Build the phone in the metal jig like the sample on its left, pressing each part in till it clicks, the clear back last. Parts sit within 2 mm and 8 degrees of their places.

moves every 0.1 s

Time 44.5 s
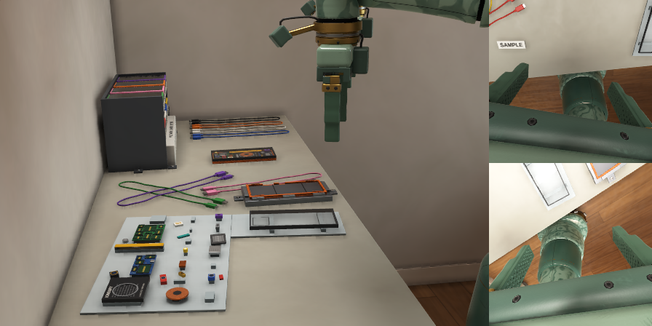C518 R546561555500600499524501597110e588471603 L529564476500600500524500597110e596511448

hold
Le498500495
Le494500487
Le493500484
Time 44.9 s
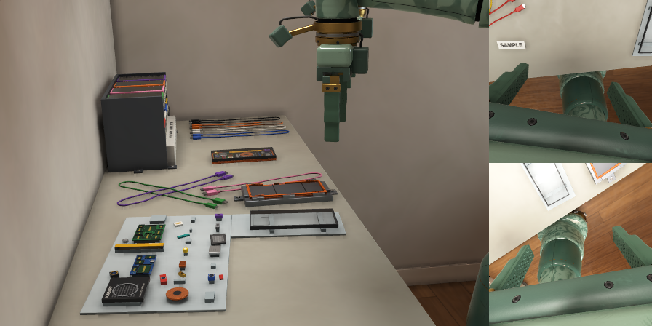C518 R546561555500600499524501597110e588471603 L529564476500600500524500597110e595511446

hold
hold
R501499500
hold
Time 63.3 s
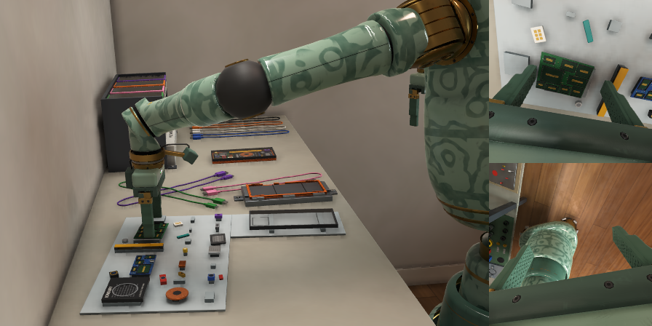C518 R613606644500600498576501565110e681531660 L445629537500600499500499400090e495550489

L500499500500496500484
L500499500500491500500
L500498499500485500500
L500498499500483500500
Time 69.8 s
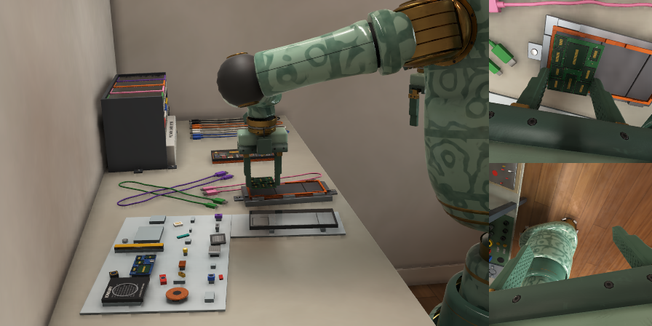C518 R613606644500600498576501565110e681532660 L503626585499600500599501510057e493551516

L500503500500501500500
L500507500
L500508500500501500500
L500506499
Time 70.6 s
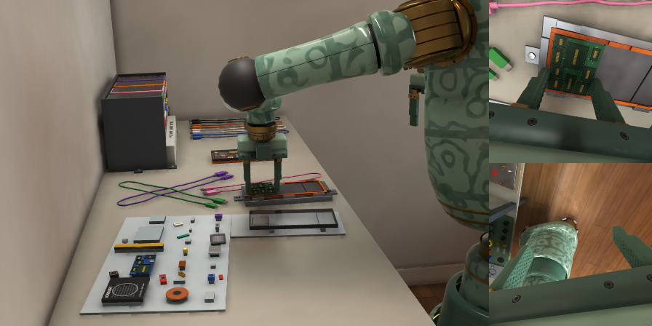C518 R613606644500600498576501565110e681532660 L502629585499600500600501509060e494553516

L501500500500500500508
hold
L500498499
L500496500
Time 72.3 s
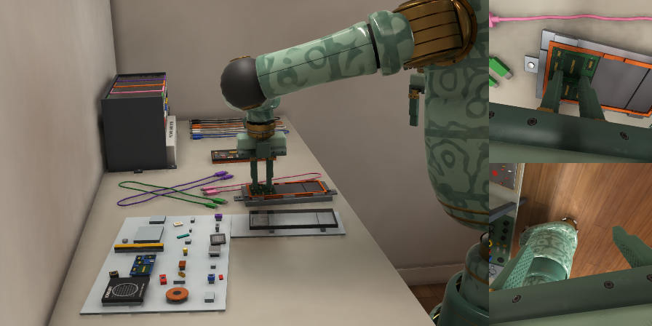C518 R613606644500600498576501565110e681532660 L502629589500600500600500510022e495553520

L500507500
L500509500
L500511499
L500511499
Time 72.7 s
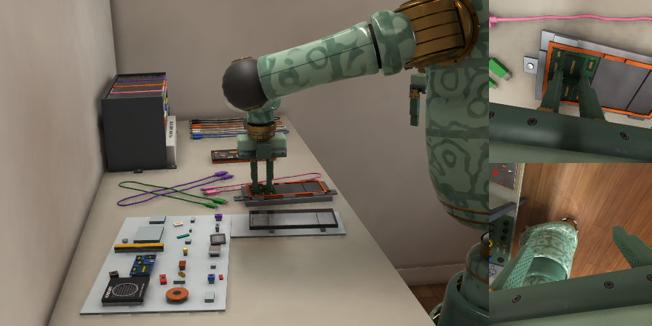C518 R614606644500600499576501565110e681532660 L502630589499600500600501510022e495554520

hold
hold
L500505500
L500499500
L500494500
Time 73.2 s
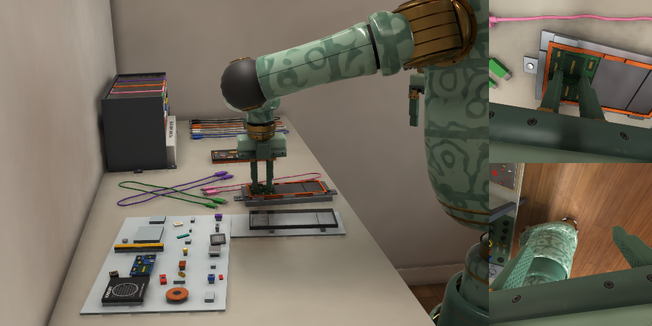C518 R613606644500600498576501565110e681532660 L502629589500600500600500510022e495553520

L499489498
L493488489500504500500
L485489478500508500540
L478489470500513500540
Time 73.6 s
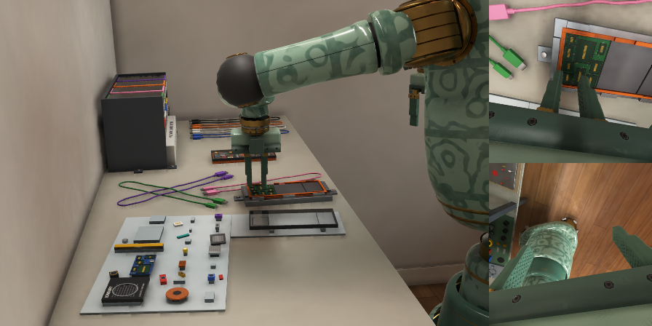C518 R613606644500600498576501565110e681532660 L498625583499600500600501501022e493551515

L475489465500517500540
L474490462500519500540
L474491461500520500540
L474493462500519500540
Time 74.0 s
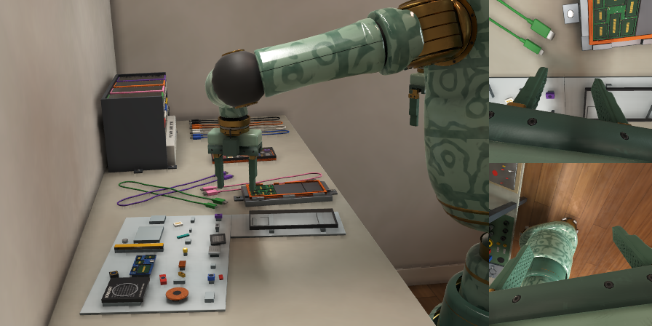C518 R613606644500600498576501565110e681532660 L487621568499600500597501476061e492547498

L474494463499519500528
L474495463499519500500
L473496462500519500500
L473497461500519500500
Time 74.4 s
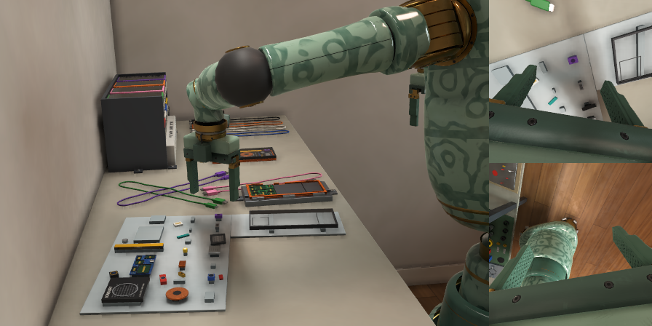C518 R613606644500600498576501565110e681532660 L474619550500600500584500446089e495544484

L473497462500519500500
L474498462500519500500
L473499462500519501500
L473500462500519501500
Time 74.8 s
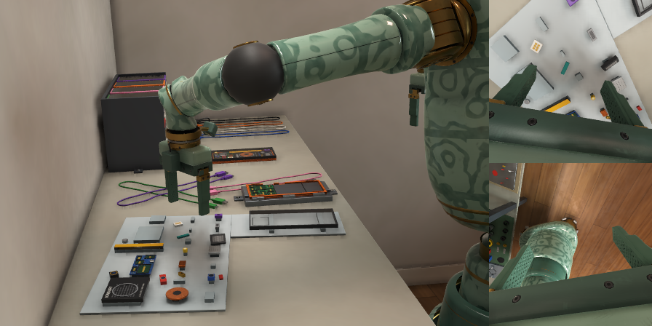C518 R613606644500600498576501565110e681532660 L462618533500600500565500424089e498541474

L474501462500519500500
L473502461499520500500
L473504462500520500500
L473506463500519501500
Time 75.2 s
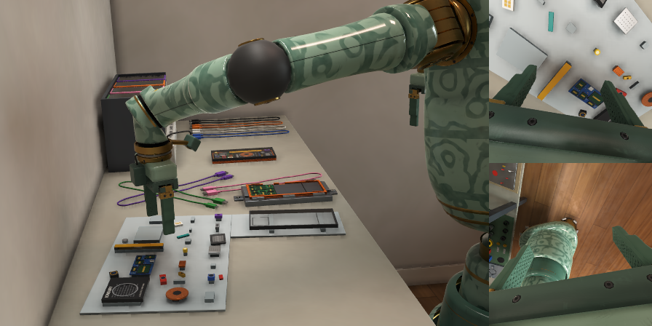C518 R613606644500600498576501565110e681532660 L452619518501600500544500410089e500540469

L475508464500519501500
L478511467500519501500
L481513473500519501500
L488514483500520500500e496505508
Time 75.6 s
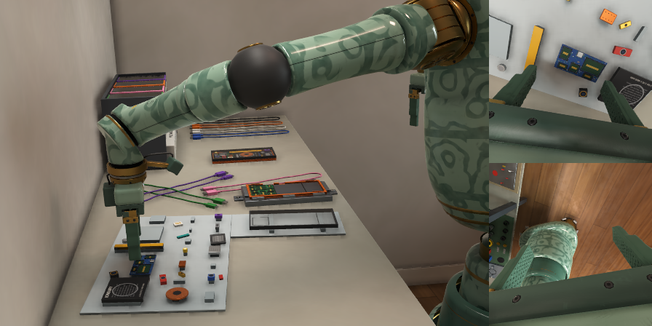C518 R613606644500600498576501565110e681532660 L441625503500600501513501401089e500541469

L494512492499518500500e498503507
L497506497499511501500
L500502499
hold
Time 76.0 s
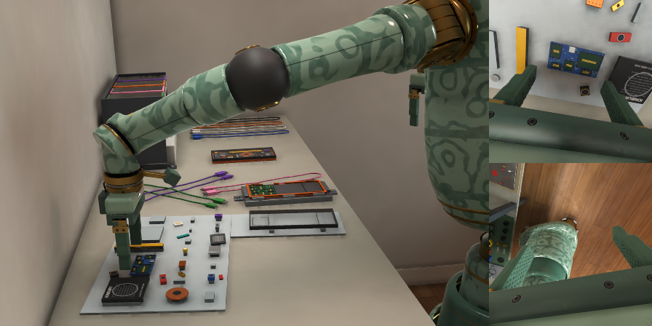C518 R613606644500600498576501565110e681531660 L440628502500600500499500400089e499542472

hold
L500505499500500500494
L501511499
L501510500
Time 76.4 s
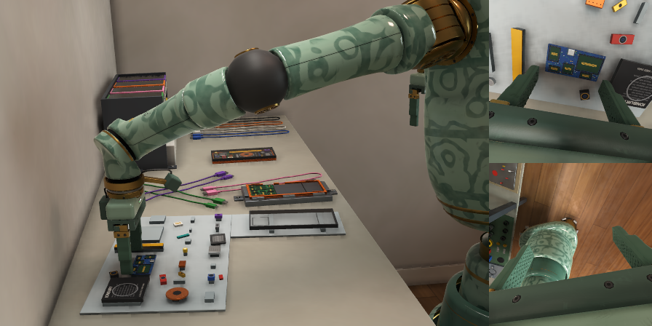C518 R613606644500600498576501565110e681531660 L440631501500600500499500400083e499543472

L500507500
hold
hold
L500500500501500500486
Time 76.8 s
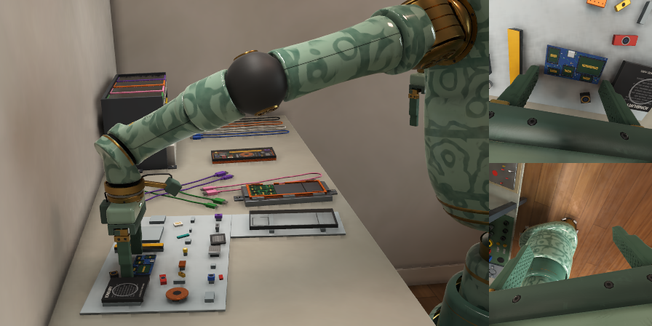C518 R613606644500600498576501565110e681531660 L440632501500600500499500400083e499544473

hold
hold
L500499500500500500494
L501499501
L505494504
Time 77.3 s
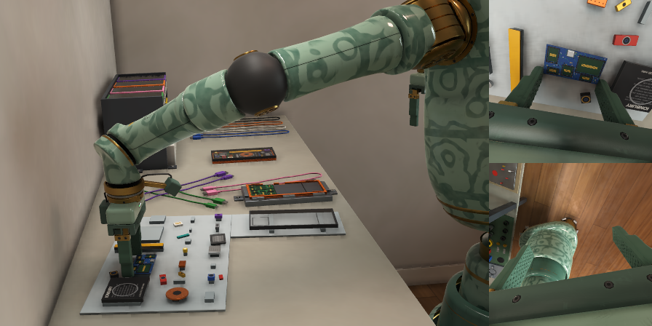C518 R613606644500600498576501565110e681531660 L440632502500600501499501400073e499544473

L510488510
L518484518500499500500
L525484524
L530485530500499500500
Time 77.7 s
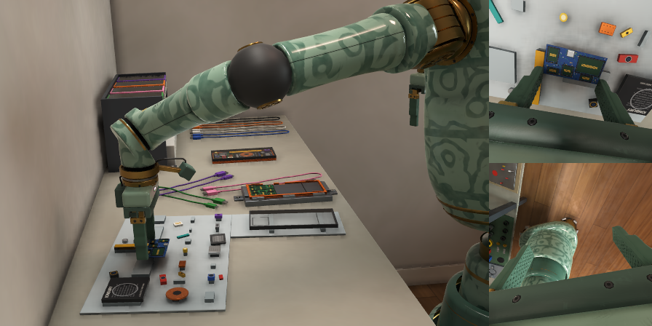C518 R613606644500600498576501565110e681531660 L446627508500600500500500400073e500540469

L534487535500499499500
L536489537500499499500
L536491537500499499500
L537492537500498499500
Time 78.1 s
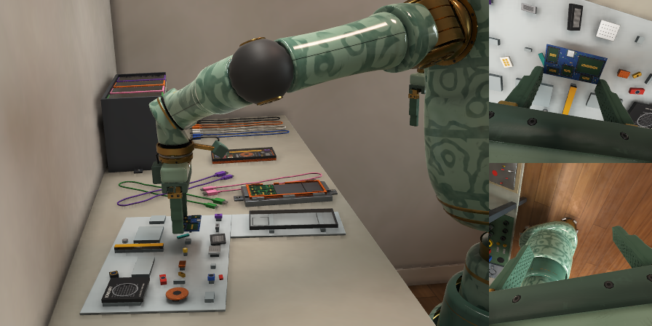C518 R613606644500600498576501565110e681531660 L461622523499600500501500400073e501539468

L537494537
L537496537500499500500e493503515
L536496537500499500500
L536497537
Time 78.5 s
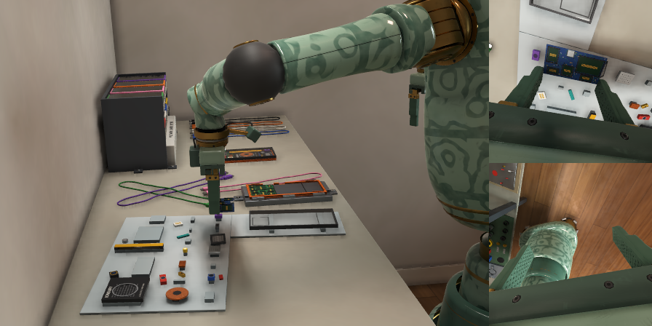C518 R613606644500600498576501565110e681531660 L479619541499600500503500400073e498541475

L536498537500499499500
L536499538500498499500
L536500537
L537500537501499500500
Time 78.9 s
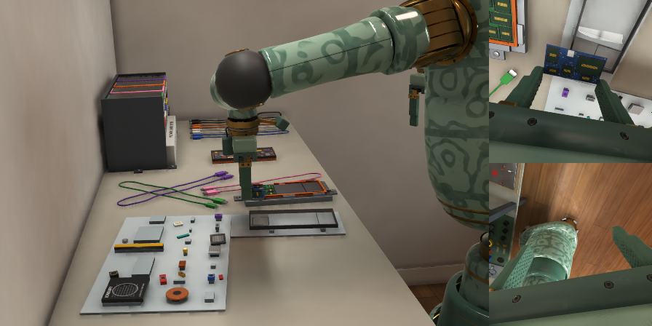C518 R613606644500600498576501565110e681531660 L495619558500600500505500400073e494546487

L537500537501499500500
L537502537500499500500
L536504538500499500500e499508545
L535505537500498500500
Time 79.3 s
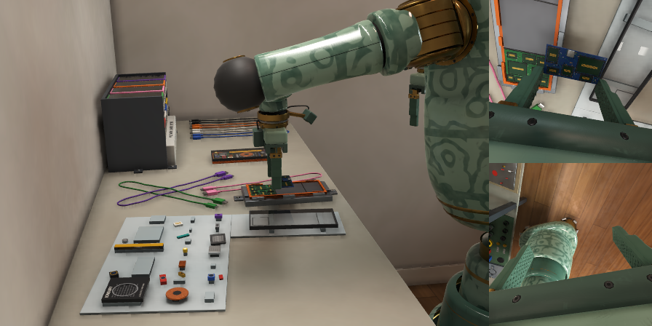C518 R613606644500600498576501565110e681531660 L511620574500600500507500400073e493550505

L535506536
L532508532
L527510527501499500500
L519512518
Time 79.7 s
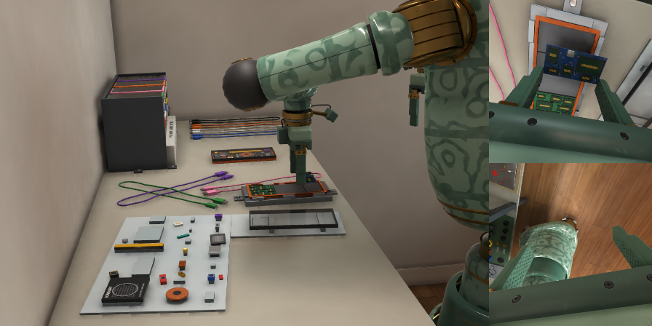C518 R613606644500600498576501565110e681532660 L524623589500600500509500400073e496555523

L511512510501499500500
L505507504
hold
hold
hold
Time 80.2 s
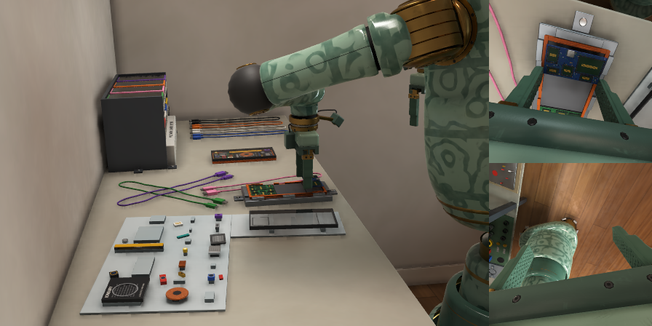C518 R613606644500600498576501565110e681532660 L527627592500600501510501401073e498557526

hold
L500502500
L500504501
L500505500
L500505500
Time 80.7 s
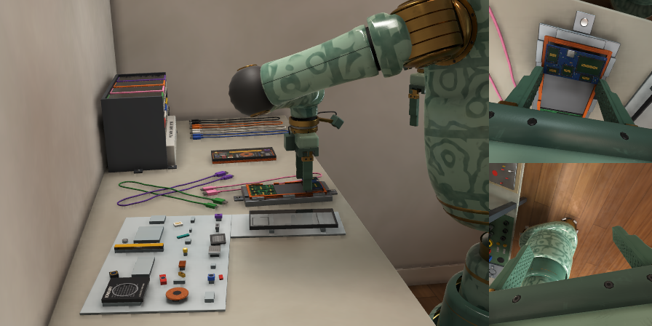C518 R613606644500600498576501565110e681532660 L527628592500600500510501400073e498558527

L500504500
L500502500
hold
L500501499499499499510
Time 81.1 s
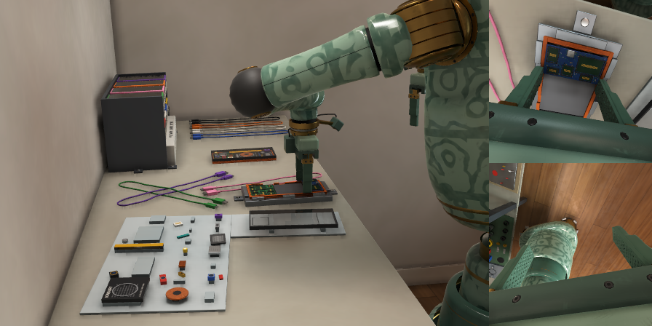C518 R613606644500600498576501565110e681532660 L527629592500600501510501400073e498559526

L500501499499499500508
L501500500500500500500
hold
L500499500
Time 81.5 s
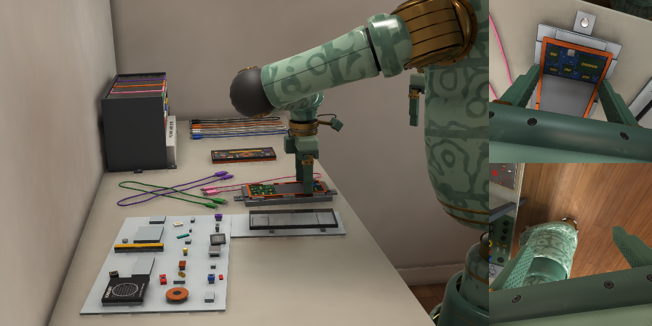C518 R613606644500600498576501565110e681532660 L527630592500600500511500401081e498559527

L500497500
L501496500
L509497500
L516498501
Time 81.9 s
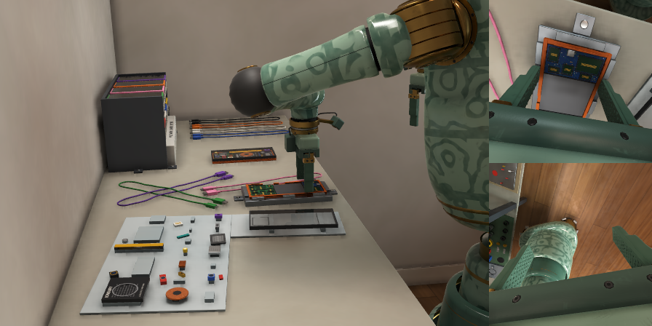C518 R613606644500600498576501565110e681532660 L529629592500600500511500401081e499558527

L512499501
L504499500
hold
L500499500500500500460
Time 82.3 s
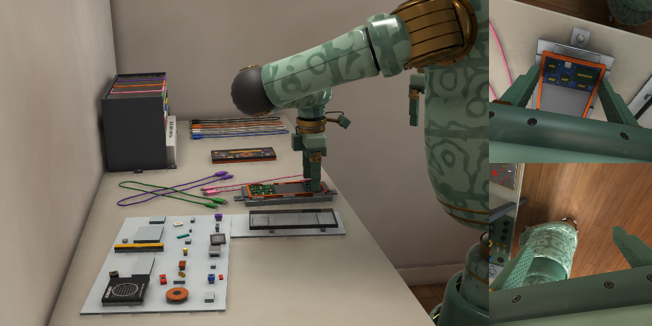C518 R613606644500600498576501565110e681532660 L532628592500600500511500401081e499558529

L500500500500500500460
L500500500500500500460
L500500499500500500477
hold
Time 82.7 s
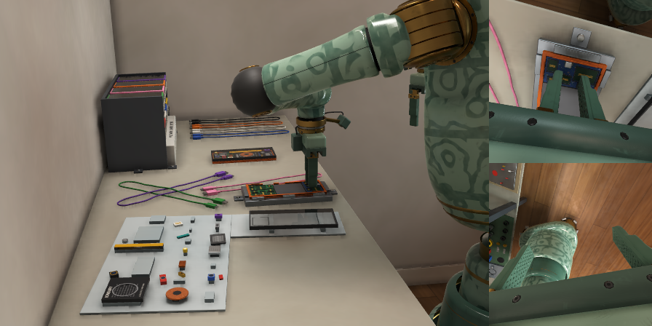C518 R613606644500600498576501565110e681532660 L532628593500600500511500401023e499558529

hold
hold
L500501500
L500503500
L501506500
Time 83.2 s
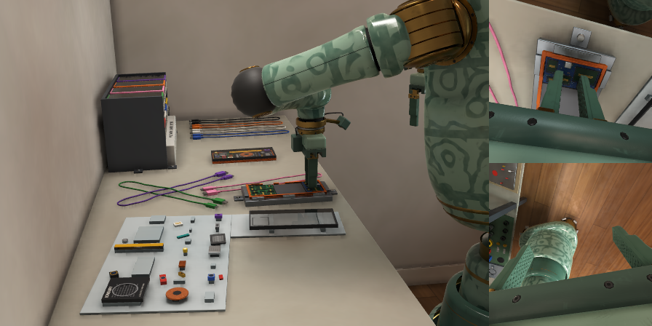C518 R613606644500600498576501565110e681532660 L531629592500600500511500401021e499559529

L501507500
L500509499
L500511499
L500511499
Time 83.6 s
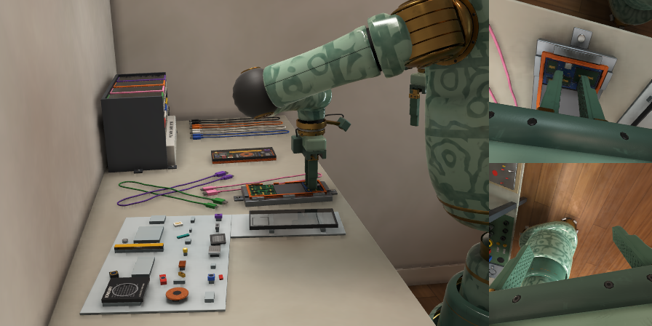C518 R613606644500600499576501565110e681531660 L531630593500600501510501401022e500559529

L501511499
hold
hold
L501505499
L501499499
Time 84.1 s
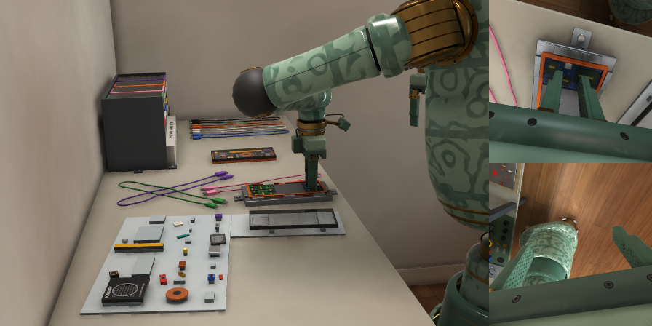C518 R613606644500600498576501565110e681532660 L531630593499600500510500401022e499559529

L501494499
L499489498
L489487491500499500500
L478487482500497500500
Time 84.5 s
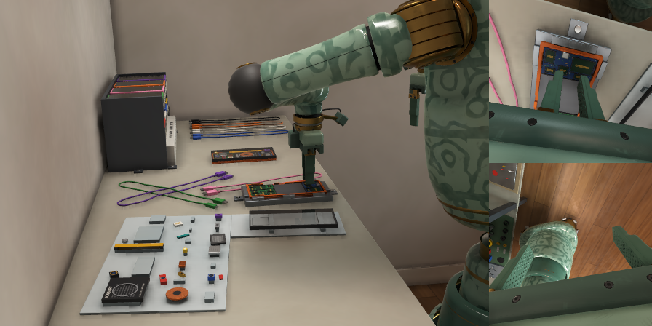C518 R613606644500600498576501565110e681532660 L528625590500600500512500401021e498557527

L470487475500496500500
L465488471500495500500
L463489469500494500500
L462491469500494500500
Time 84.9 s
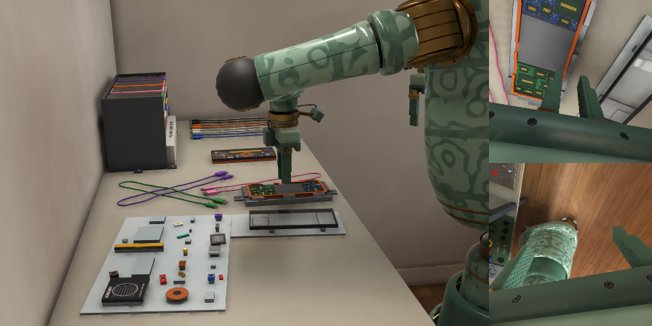C518 R613606644500600498576501565110e681532660 L513620577500600501520501402021e493551510

L462493469499494500500
L462494469499494500500
L462496469500494500500
L462497468500494500500
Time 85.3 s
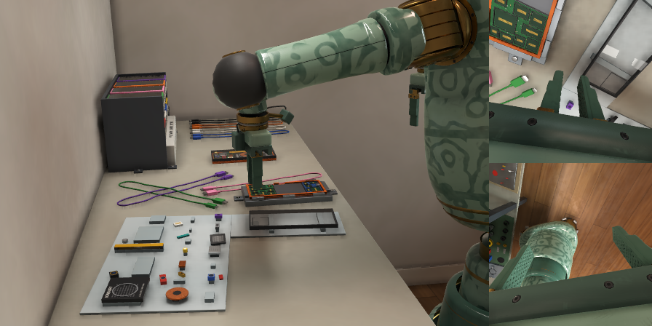C518 R613606644500600498576501565110e681532660 L496618563500600500529500404021e493547494

L462498468500494500500
L461500468500494501500
L462502469500494501500
L462504469499494500500
